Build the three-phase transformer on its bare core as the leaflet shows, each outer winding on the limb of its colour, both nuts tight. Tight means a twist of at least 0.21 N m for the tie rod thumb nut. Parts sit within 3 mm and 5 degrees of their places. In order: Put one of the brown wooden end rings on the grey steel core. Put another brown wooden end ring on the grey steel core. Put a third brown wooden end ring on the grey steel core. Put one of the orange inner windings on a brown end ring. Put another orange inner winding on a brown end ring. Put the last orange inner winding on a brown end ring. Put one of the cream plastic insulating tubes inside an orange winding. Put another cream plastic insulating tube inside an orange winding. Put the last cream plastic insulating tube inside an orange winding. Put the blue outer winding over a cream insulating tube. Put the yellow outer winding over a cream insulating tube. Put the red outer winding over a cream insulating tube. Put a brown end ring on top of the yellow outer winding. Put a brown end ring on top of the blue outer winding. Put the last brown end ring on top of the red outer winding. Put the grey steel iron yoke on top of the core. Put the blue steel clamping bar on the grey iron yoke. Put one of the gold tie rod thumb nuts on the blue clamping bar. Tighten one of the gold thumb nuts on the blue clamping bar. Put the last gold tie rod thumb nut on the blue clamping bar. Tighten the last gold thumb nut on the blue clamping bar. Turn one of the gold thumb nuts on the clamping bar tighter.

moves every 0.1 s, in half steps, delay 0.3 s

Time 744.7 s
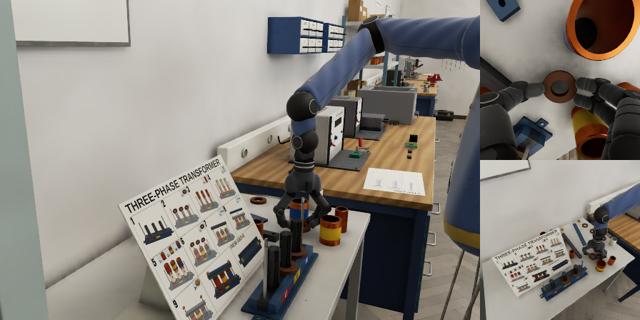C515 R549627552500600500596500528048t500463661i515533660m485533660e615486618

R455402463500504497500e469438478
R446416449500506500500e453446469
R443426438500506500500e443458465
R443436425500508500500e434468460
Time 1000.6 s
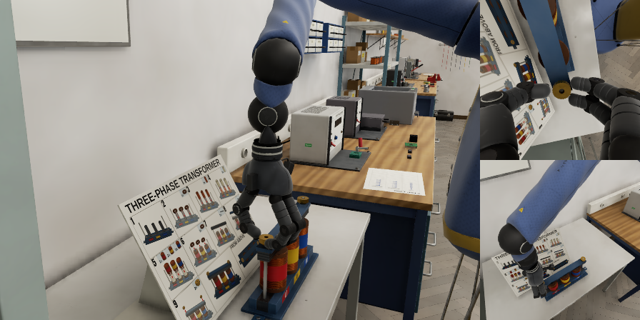C515 R517593454500600500578500437029t500473658i515525660m485525660e544452543

R500496497500396500500
R501496496500396500500
R501496496499396501500e507468477
R501496496499396501500
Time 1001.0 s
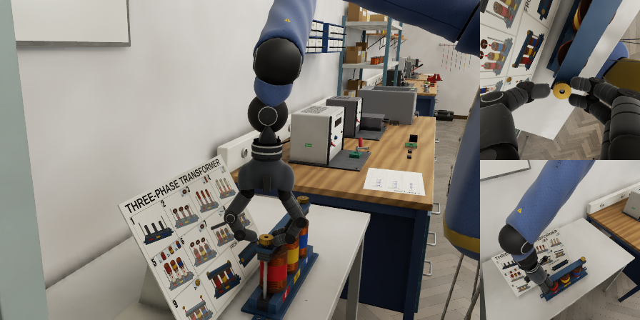C515 R517593454500600500600500507029t500473658i515525660m485525660e545445539

R501496499500396500500
R503496497500396500500e505468470
R501496496499396501500
R503496497499396501500
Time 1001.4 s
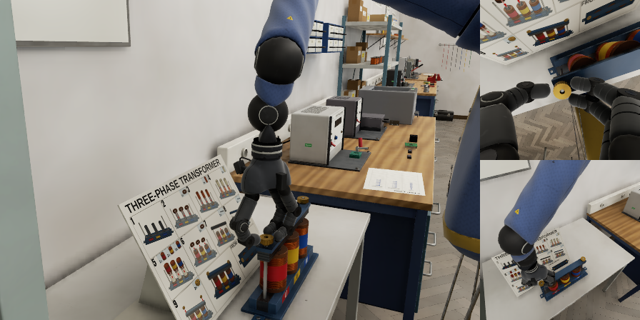C515 R517592453500600500568500573029t500473658i515525660m485525660e546437533

R504496498500398500500e508470470
R504496498500398500500
R503496497500396500500e508468464
R501498499500396500500
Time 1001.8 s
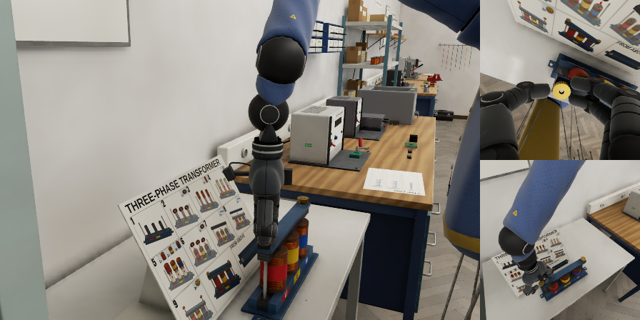C515 R517592453500600500500500600029t500473658i515525660m485525660e548430526

R501496499499396501500
R501496499499398501500e511472467
R503496500500416500500
R501496499500454500500
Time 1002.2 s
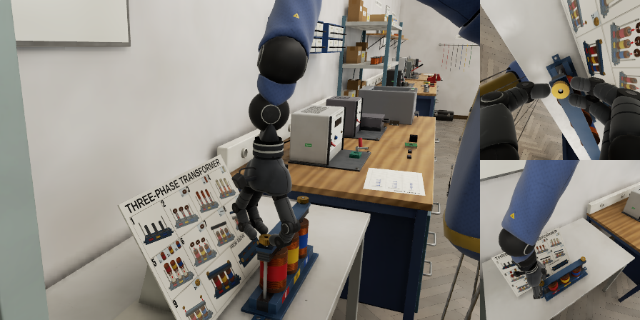C515 R517592453500600500431500572029t500473658i515525660m485525660e549423518

R501498499
hold
hold
hold
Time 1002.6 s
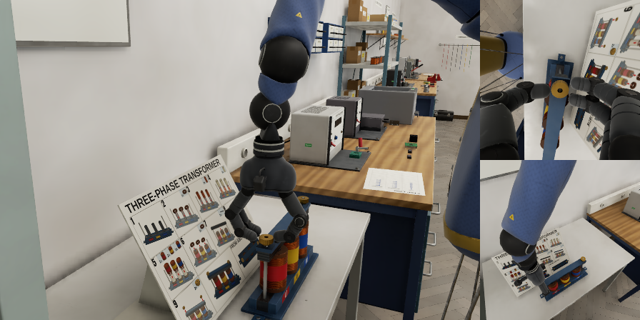C515 R517592453500600500405500532029t500473658i515525660m485525660e551418512

hold
R504496498
hold
hold
hold
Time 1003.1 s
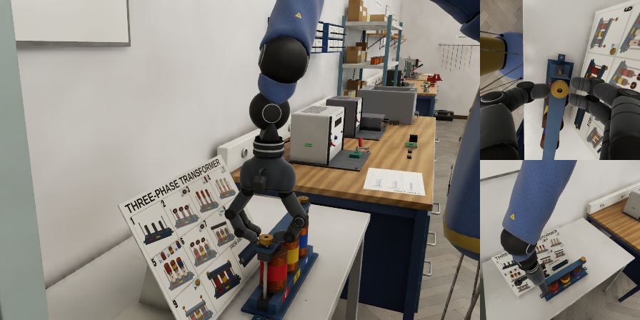C515 R517592453500600500406500533029t500473658i515525660m485525660e551419512

Rt500505500i500495500m500495500e496508510
R501498499500502500500e494516522
Ri500495500m500495500e493522529
R503498500500510500500t500503500i500496500m500496500e492524530
R501498499500542500500t500499499i500499499m500499499e490528532
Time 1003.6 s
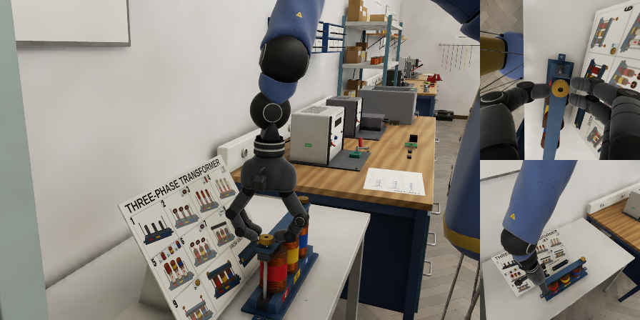C515 R518591453500600500406500533028t500474658i515524660m485525660e551419513

R501500496501578499500t500500499i500499499m500498499
R501500496501598499500t500503498i500497498m500496498
R500500497501600499500
R501500499501602501500i500496499m500495498e492532533
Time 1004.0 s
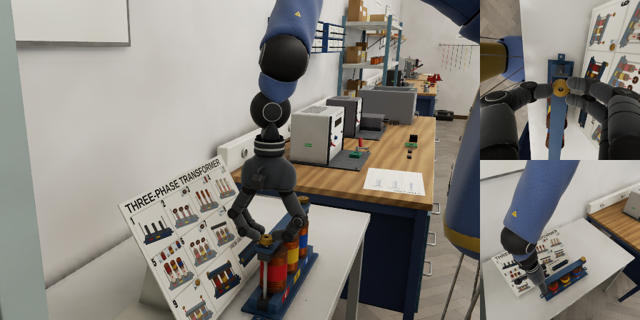C515 R518591453500600500411500545019t500478658i515519660m485520661e550423519

R503500497501602501500t500504499
R503500497500602500500m500495498
R501500499501600499500t500505498i500495498m500494498e492536530
R501500499501600499500t500505498
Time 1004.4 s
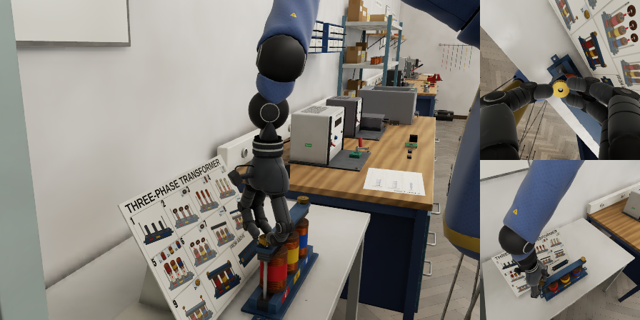C515 R517591453501600500453501589019t500478658i515519660m485520660e548430527

R501500499501602499500t500506497m500493497e493534526
R501500499500602500500i500494497
R501502499500600500500
R501500499501600499500e494536524
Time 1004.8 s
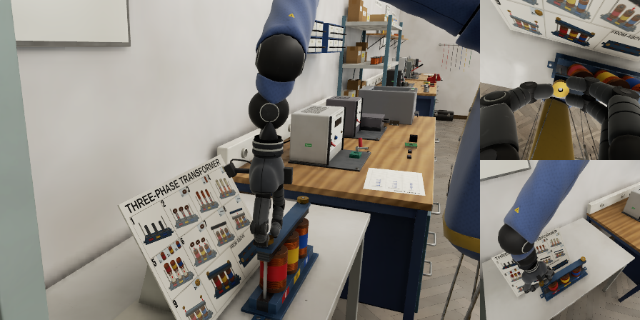C515 R517591453500600500533500594019t500478658i515519660m485520661e547436533

R501502499501602499500
R500502497501600499500i500495498m500494497
R501502499501602499500t500506498e494536522
R501502499501600499500
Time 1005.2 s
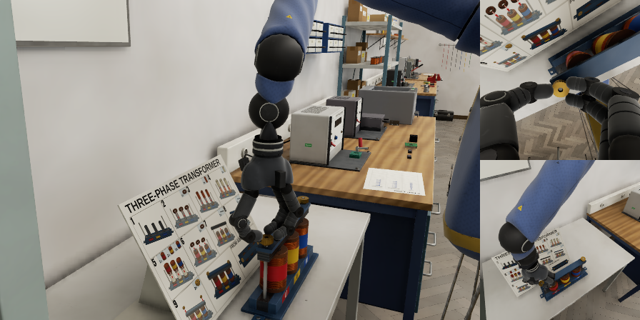C515 R517591454500600499583500555019t500478658i515519660m485520661e546443539

R501502499501598501500e496526513
R501502499500594500500t500505498e500512508
R501502499501592499500
R501502499501594499500
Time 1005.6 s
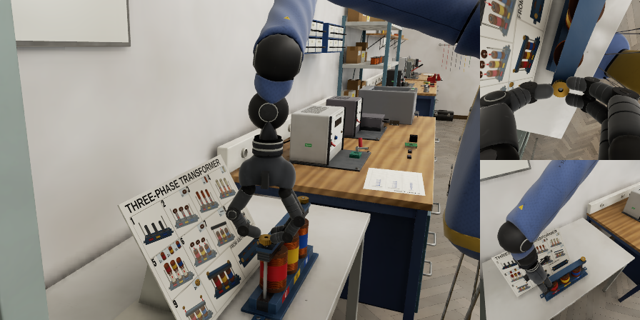C515 R517591454500600500597500476019t500478658i515519660m485520661e545450543

R501502499501598499500e497534519
R501502499500600500500
R501502499500600500500
R501502499500602500500e498534517
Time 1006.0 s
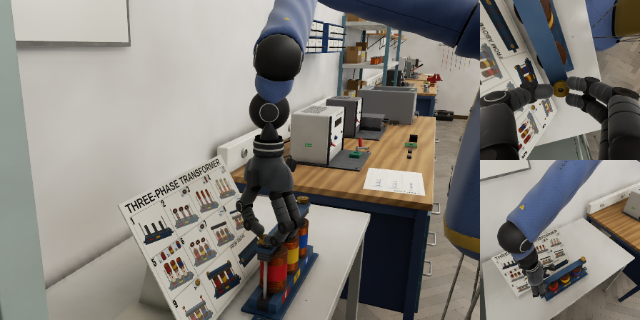C515 R517591454500600500561500420019t500478658i515519660m485520661e545454545

R503502500501600499500
R501502499501600499500
R501502499501602499500e498534514
R503502500501602499500
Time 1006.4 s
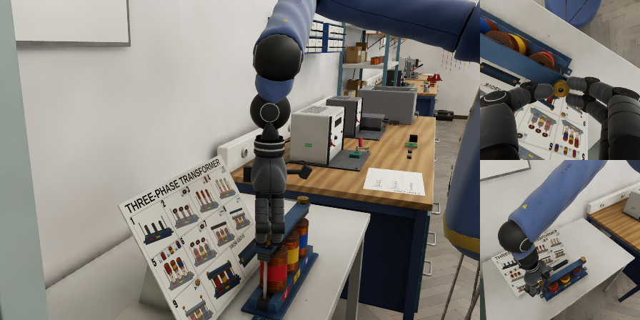C515 R518591454500600499492499400019t500479658i515519660m485520661e544460549

R503502500501602499500e499528513
R503502500500596500500
R503502500501564501500
R503502500
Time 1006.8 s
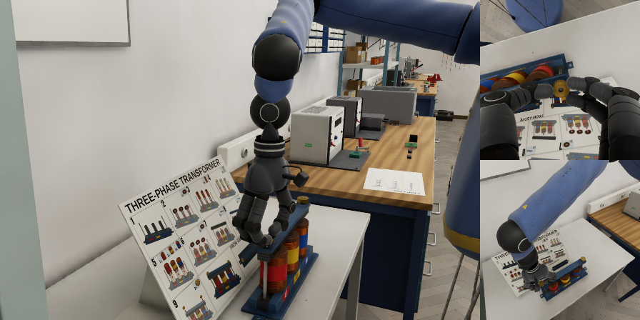C515 R518591454500600500427500432019t500479658i515519660m485520661e544467551

R503502500501504499500
hold
hold
R501498499500500500500
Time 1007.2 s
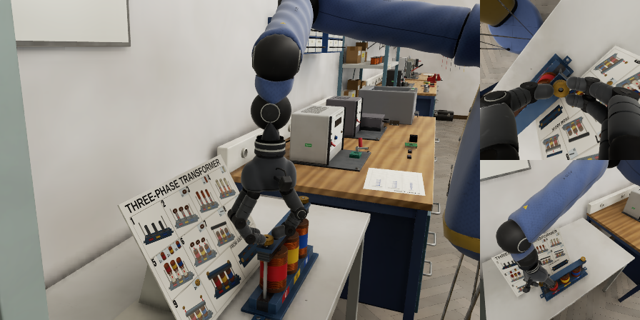C515 R518591453500600500404500472019t500479658i515519660m485520661e543470552

hold
hold
hold
R501498499500500500500
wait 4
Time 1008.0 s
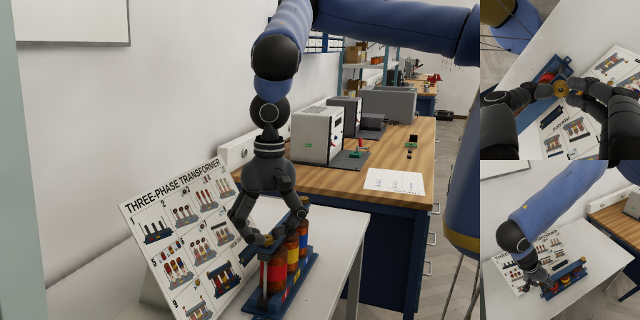C515 R518591453500600500404500473018t500479658i515519660m485520661e543471552

R503500500500498500500t500502499i500497499m500497499e503488500
R503502500500496500500t500501500i500499500m500499500e503478494
R503502500501496501500t500498500i500502500m500502500e503474494
R503502500501490501500t500497500i500503500m500503500e502474491
R503502500500456500500t500495500i500504500m500505500
R500498500500420500500i500504500e504472493
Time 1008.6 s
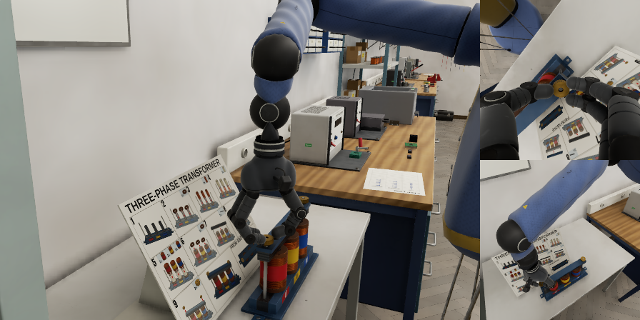C515 R518591453500600500404500472019t500479658i515519660m485520661e543468551

R500498500500402500500i500504500
R499496499500398500500e504468490
R500498497500400500500t500499501
R499498499500400500500e504470487
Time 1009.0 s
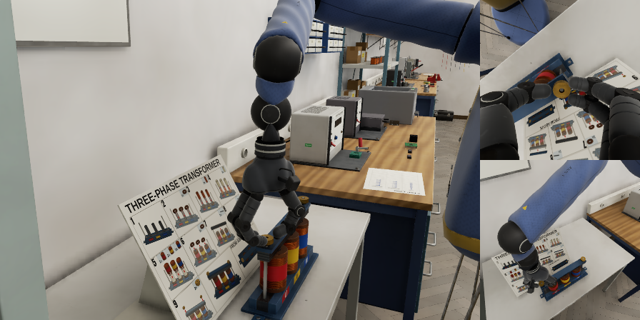C515 R518592454500600500412500452026t500475658i515522660m485524661e544462549

R499498499500402500500
R499498499499406501500m500500499e505470488
R499498499499408501500e504486496
R500498497500406500500
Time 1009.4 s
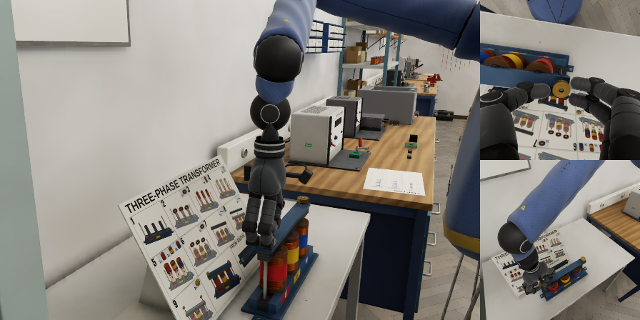C515 R518592454500600500475500403030t500473658i515526660m485526661e544456546

R500498497500402500500
R498498496500400500500
R500498497500400500500
R501498496500400500500e503472481
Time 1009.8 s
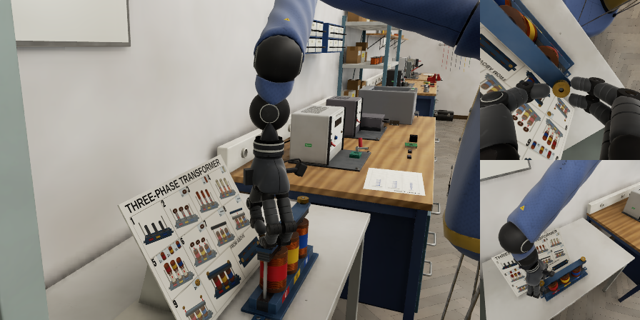C515 R517592454500600500542500409030t500473659i515526660m485526660e545451544

R500496497499400501500
R500498494499400501500e504468477
R501498496500398500500
R501498496500398500500
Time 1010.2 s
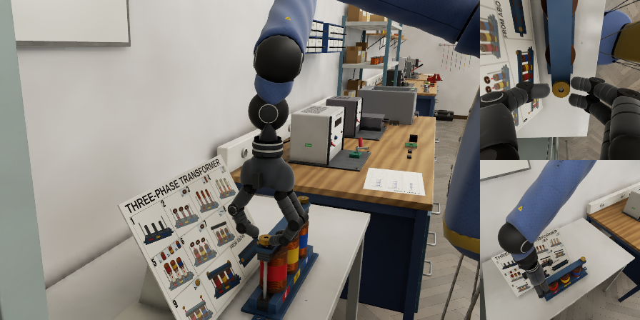C515 R517592454500600500592500461030t500473659i515526660m485526660e545445540

R501498496499398501500e507470477
R501498496499400501500
R503496497500400500500
R503496497500398500500e506470473
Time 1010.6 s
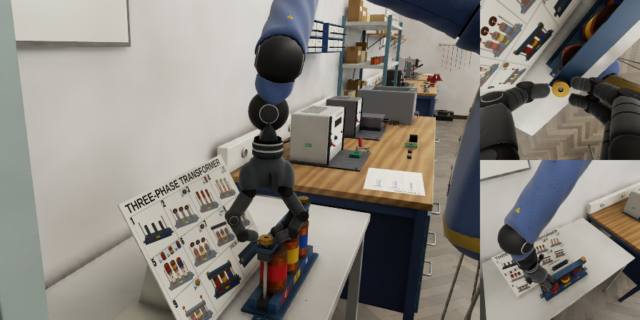C515 R517592453500600500595499533030t500473659i515526660m485526660e546438534

R501498499499398501500
R503498497499400501500e507470468
R503498497500400500500
R503496497500400500500
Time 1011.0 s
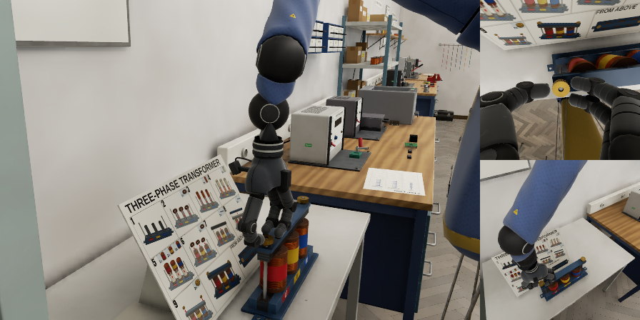C515 R517592453500600500548500588030t500473659i515526660m485526660e548431528

R501498499500398500500e508474470
R501498499499398501500
R501498499499400501500e509472465
R503498500500400500500
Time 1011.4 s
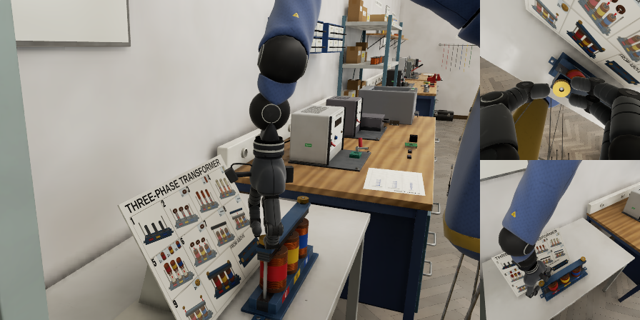C515 R518592453500600500487500599030t500473659i515526660m485526660e549425520

R503496500500404500500
R501498499500436500500
R501498499
hold
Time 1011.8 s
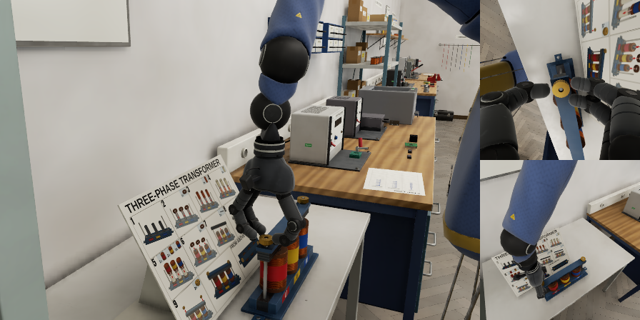C515 R518592453500600500418500557030t500473659i515526660m485526660e551418512

hold
hold
Rt500504500i500496500m500497500e496508513
R501498499500502500500t500505500i500495500m500495500e494516524
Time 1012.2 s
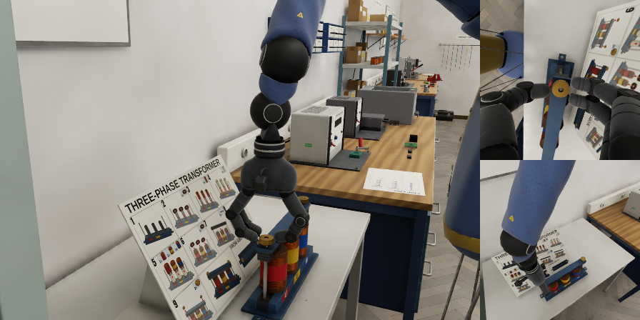C515 R518592453500600500405500531030t500473659i515526660m485526660e552417509

Ri500495500e493520532
R501498499500510500500t500503500i500495500m500495500e493522532
R501498499500544500500t500503500
R501500499500578500500t500499500i500499500m500500501
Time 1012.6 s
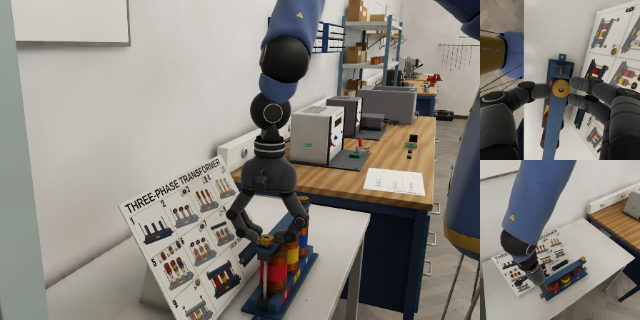C515 R518592453500600500405500532025t500476659i515523660m485523660e551418512

R500500497500596500500t500502498i500497498m500497498
R500500497501602499500t500507495i500493496m500493496e488532535
R500500497501602499500t500509495i500491496m500491496
R500498497503602500500t500508496i500492496m500492496
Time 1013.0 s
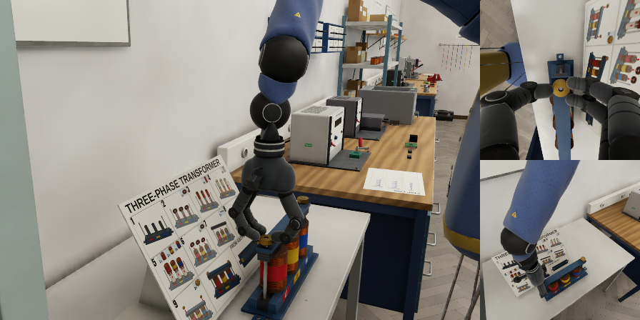C515 R518591453500600500418500558019t500478659i515519661m485521660e550423519

R500498497501602501500t500509496e492534533
R500500497500602500500t500508496
R501500499500600500500t500507497i500493497m500492497e493534532
R501500499501600499500
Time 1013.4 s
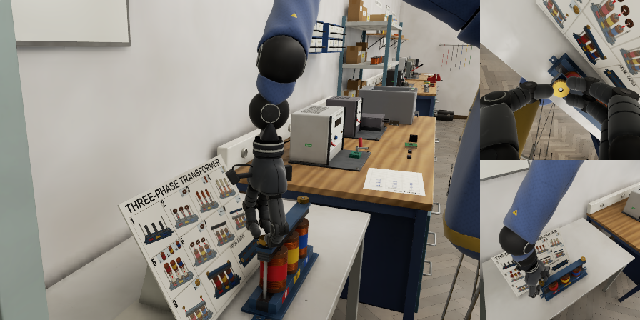C515 R517592453500600500479500598019t500478658i515519660m485520660e548429526

R501500499501602499500m500493497
R501500499500602500500t500506497e495536530
R501500499500600500500t500506498i500494497
R501500499501600499500m500494497
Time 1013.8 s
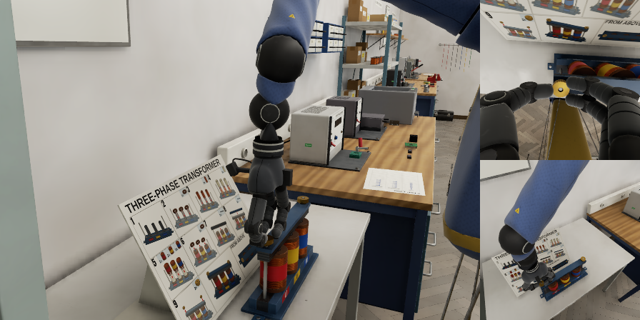C515 R517592453500600500549500587019t500478658i515519660m485520660e547436532

R501500499501602499500t500505498e494536524
R501500499501602499500
R501500499500600500500
R500500500500598500500e497534521
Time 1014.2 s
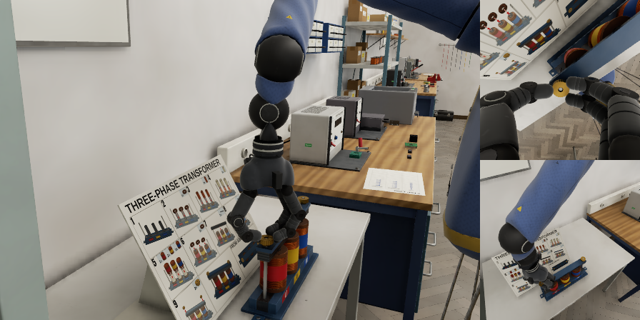C515 R517591454500600500595500532019t500478658i515519660m485520661e546443538

R500500500501594499500
R501500499501592499500e499512504
R501500499501594499500e500510508
R503500500500596500500
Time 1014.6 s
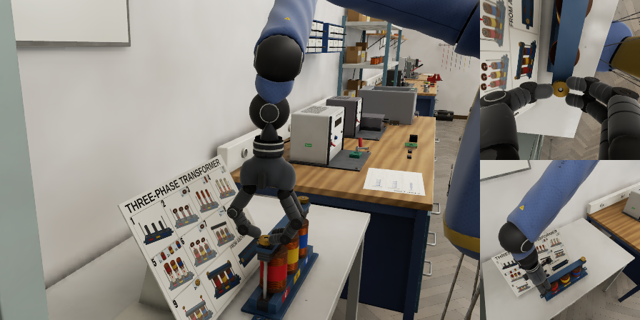C515 R517591454500600500592500460019t500478658i515519660m485520661e545450543

R503502500500600500500e498532523
R503502500501602499500
R503502500501602499500
R503502500501602499500e498536520
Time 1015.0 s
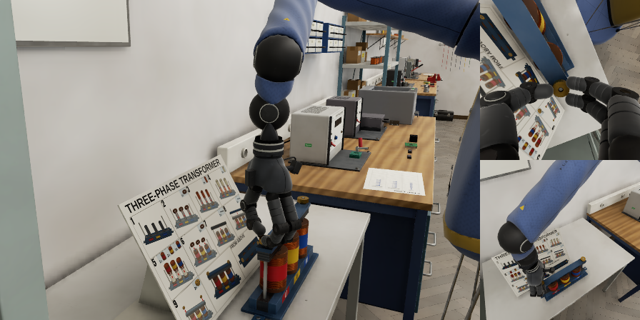C515 R517591454500600500546500411019t500478658i515519661m485520661e545454545

R503502500500602500500
R504502498501602499500e498532514
R504502498501600499500
R504502498501600499500e498530511
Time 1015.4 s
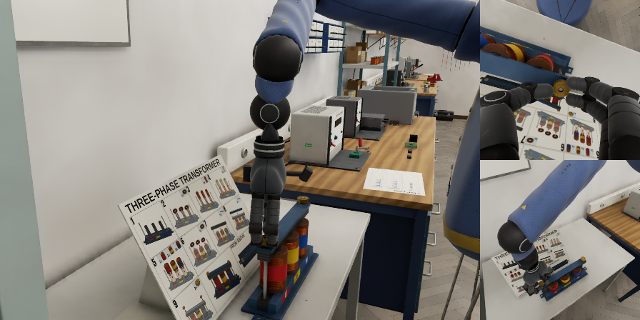C515 R518592454500600500475500403019t500478658i515519661m485520660e544460548

R504502498500596500500
R504502498500564500500
R503502500500526500500
hold
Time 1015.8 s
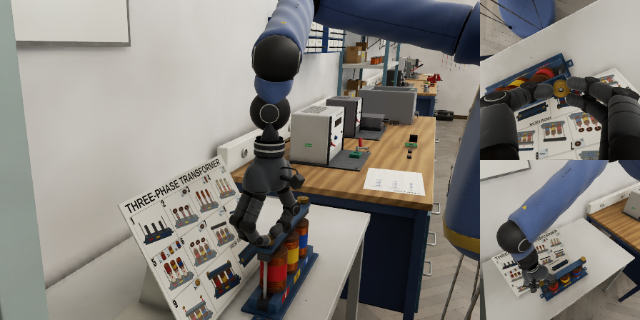C515 R518592454500600500422500437019t500478658i515519660m485521660e543466551

hold
R501498499500500500500
hold
hold
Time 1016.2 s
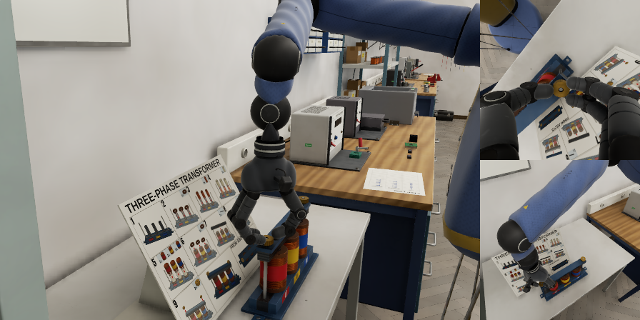C515 R518592454500600500404500471019t500478658i515519660m485521660e543469552

hold
R501498499500500500500
hold
Ri500493496m500493497
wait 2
R501500499500498500500t500502499i500496498m500496498
R503502500503496500500t500501500i500500501m500499500
Rt500498500i500502500m500502500
R503502500500490500500t500497500i500503500m500503500
R503502500500456500500t500495500i500504500m500505500
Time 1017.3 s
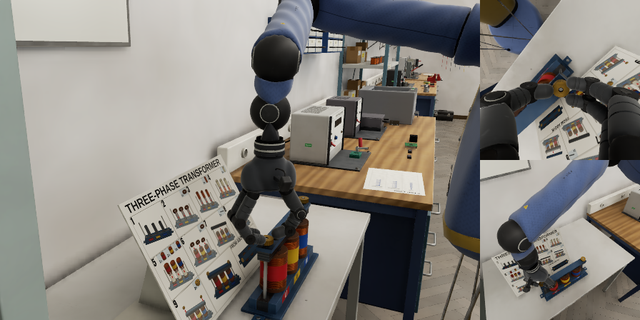C515 R518592454500600499404500471019t500478658i515519660m485520660e543469552

R501498501500422500500i500504500
R501496499500402500500i500504500e502474491
R500498497500398500500i500502500
R498498496499400501500i500502500e504468490
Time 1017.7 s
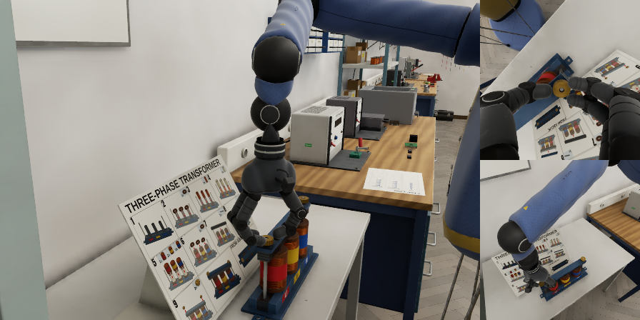C515 R518592454500600500409500458025t500475658i515522661m485523660e543468551

R497498497499400501500
R497496500500398500500t500500501
R500498500500400500500i500500499e505470491
R499498499500400500500
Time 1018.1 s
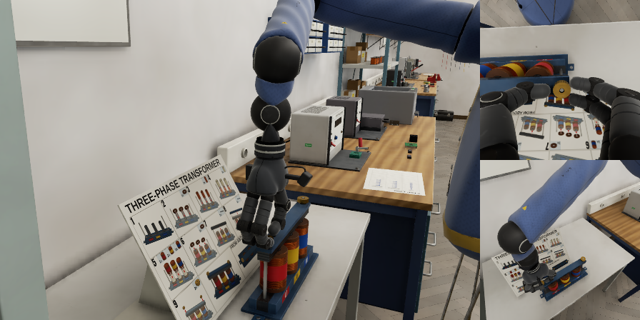C515 R518592454500600500458500409030t500473658i515525661m485526661e544462549

R500498497500400500500
R498498496500400500500e502472486
R498498496499398501500
R498496496499398501500e505468483
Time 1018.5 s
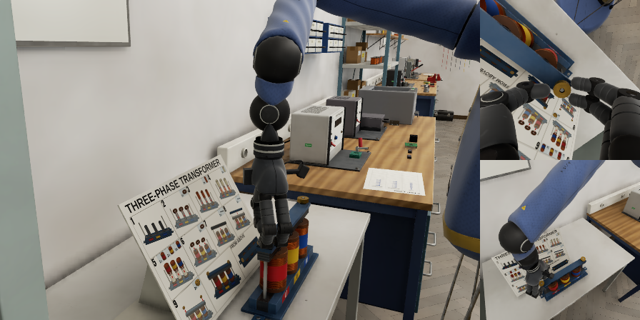C515 R517592454500600500531500405030t500473659i515526660m485526661e544455546

R500498497500400500500
R501496496500400500500
R501498496500398500500e505470480
R501498496499400501500
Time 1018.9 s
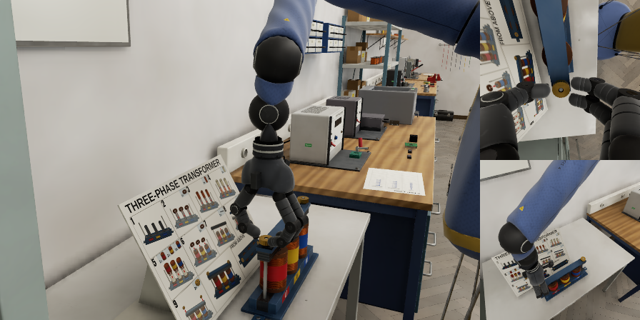C515 R517592454500600500587500450030t500473659i515526660m485526661e545449542

R501498496499400501500e506468476
R501498496500400500500
R501498496500398500500
R501498496500400500500e506470476
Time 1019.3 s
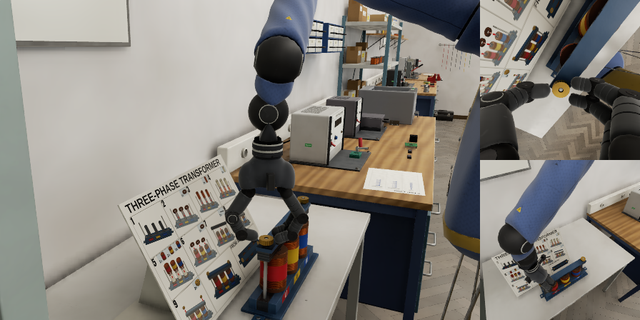C515 R517592454500600500598500521030t500473659i515526660m485526661e546442537

R501498499499400501500
R503496497499398501500
R503498497500398500500e507468471
R503498497500400500500
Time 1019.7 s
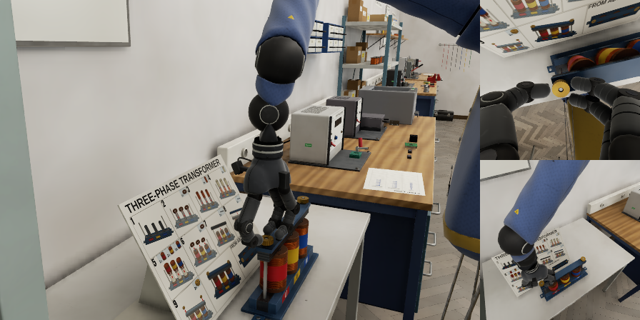C515 R517592453500600500559499581030t500473659i515526660m485526661e547435531

R503498497500400500500
R503496497499398501500e508470470
R503498500499398501500
R503498500500400500500
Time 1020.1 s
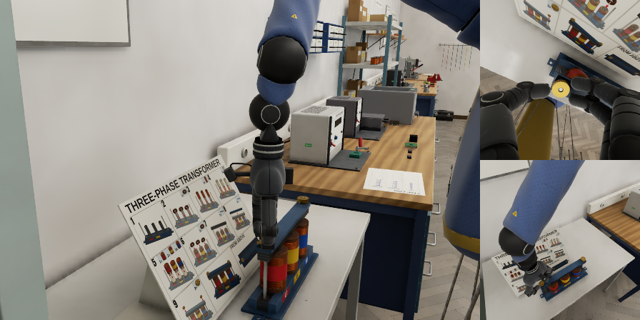C515 R517592453500600500490500600030t500473659i515526660m485526661e548428524

R503498500500398500500e509474465
R501496499500412500500
R501496499500448500500
R500498500500482500500
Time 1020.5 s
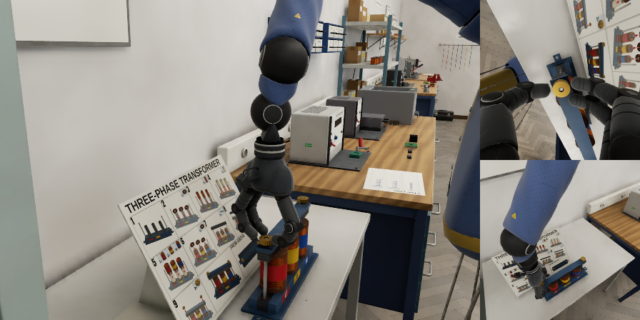C515 R518592453500600500426500567030t500473659i515526660m485526661e550422517

hold
R501498499
Rt500505500i500495500m500494500
R503498497500502500500e495510517
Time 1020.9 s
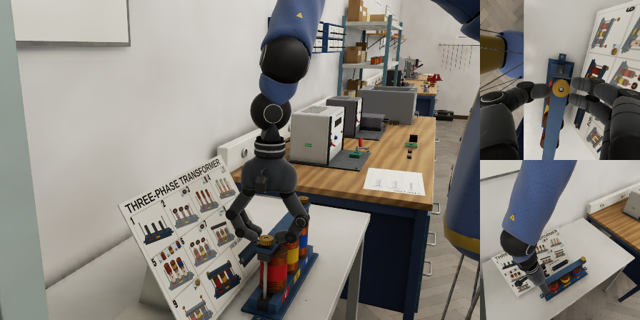C515 R518592453500600500405500531030t500473659i515526660m485526661e551419512

Ri500495500e493520529
R500500500500504500500t500503500i500495500m500496499e492524533
R500500500500516500500m500499499e492524530
R500498497500550500500t500499499i500500499m500499499
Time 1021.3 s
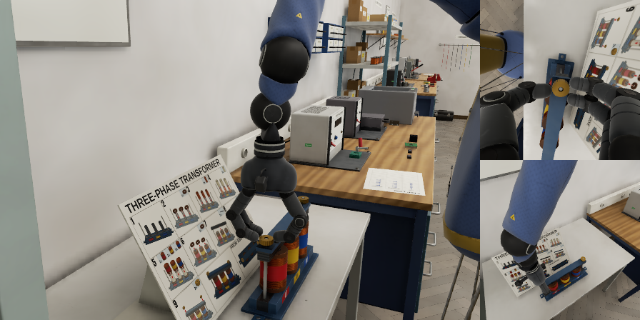C515 R518592453500600500405500531025t500476659i515524660m485523661e551419513

R500500497500584500500t500501498i500499499m500497499
R500500497500600500500t500503498i500497498m500495498
R500500497501600499500t500503499m500496499e490534532
R500500497501602499500
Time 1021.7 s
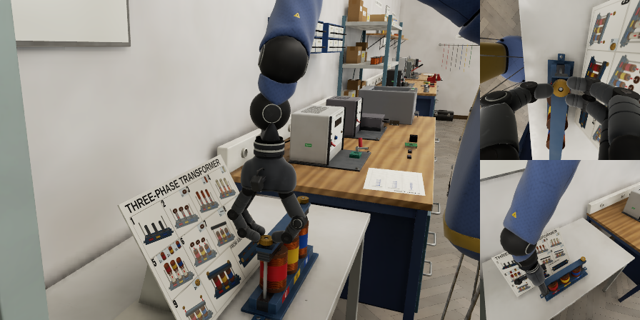C515 R518592453500600500411500547019t500478659i515520660m485520660e550424520

R500500497501602499500m500496499
R500500497500600500500t500504498i500497499m500495498e492534530
R500500497501600501500
R500500497503602500500t500505498i500496499m500494498
